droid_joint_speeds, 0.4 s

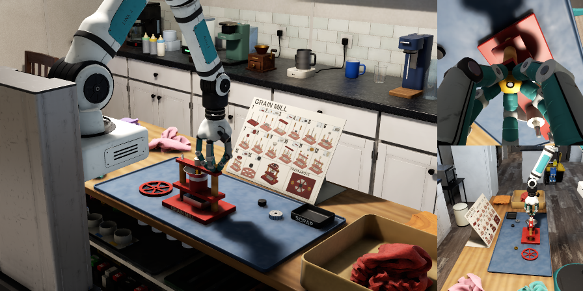R joints 4 35 119 0 27 -95, 509 -27 178, -1 0 -100, -2 100 0, 20, tips 0 -18 146, 17 -5 146, 12 14 147, -10 15 146, -17 -6 147. Torso joints 880. Base. Camera -710 -1021 804, 73 59 -34, 63 -78 0

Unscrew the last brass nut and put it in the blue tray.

[0.01, 0.00, 0.00, 0.02, 0.01, -2.03, 0.96, 0.000, 0.000, 0.000, 0.000, 0.000, 0.000, 0.000, 0.000, 0.000, 0.000, 0.000, 0.000, 0.000, 0.000, 0.000, 0.000, 0.000, 0.000, 0.000]
